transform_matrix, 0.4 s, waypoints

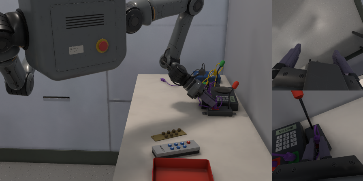R -106 -613 835, -65 -46 -60, -57 82 -1, 15. L 531 -54 900, 0 0 -100, 0 -100 0, 94. Base. Camera -1034 486 1416, 76 -55 -35, -59 -81 -1
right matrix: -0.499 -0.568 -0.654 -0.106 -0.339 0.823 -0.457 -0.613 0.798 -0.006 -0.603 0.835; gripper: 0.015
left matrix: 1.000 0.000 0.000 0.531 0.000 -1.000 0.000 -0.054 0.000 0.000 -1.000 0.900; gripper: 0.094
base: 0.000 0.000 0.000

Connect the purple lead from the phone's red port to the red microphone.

right matrix: -0.492 -0.562 -0.665 -0.106 -0.334 0.827 -0.451 -0.613 0.804 0.000 -0.595 0.857; gripper: 0.008
